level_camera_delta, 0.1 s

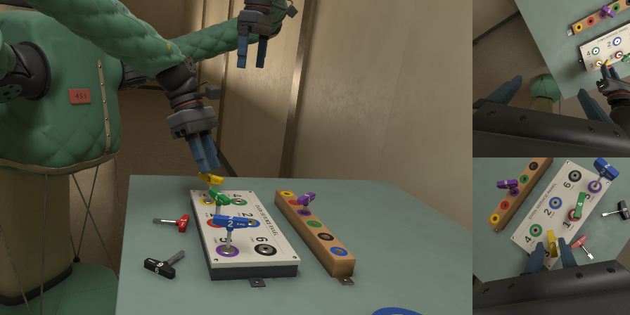R -31 246 756, 43 87 -25, -50 0 -87, 29. L 43 38 989, 0 100 0, -43 0 -90, 110. Camera 361, 3 28 96, 99 -11 0

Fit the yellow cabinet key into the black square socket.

R503516498500500500497 L500500500500500500500
